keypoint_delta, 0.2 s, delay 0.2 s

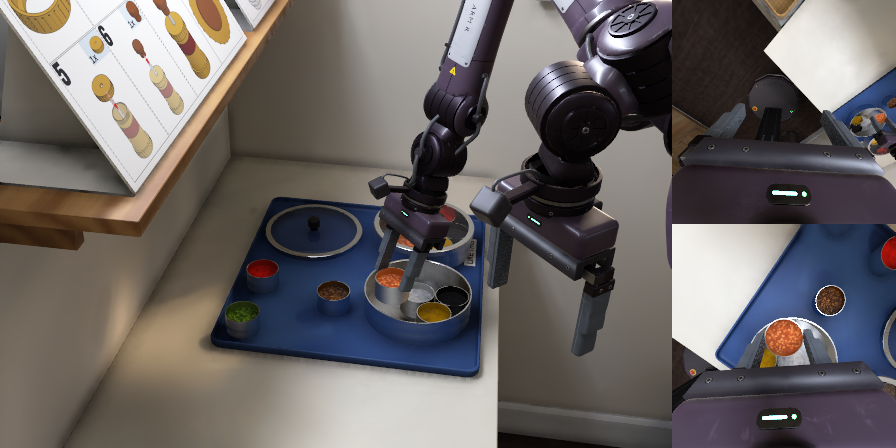R 100 798 1105, -29 94 -17, -53 -1 85, 55. L 201 511 656, 0 100 0, -52 0 86, 110. Base. Camera 908, 0 54 84, 100 -1 0

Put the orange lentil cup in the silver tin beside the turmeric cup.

R509507501503500505507501485 L500500500500500501499500501 B500500500
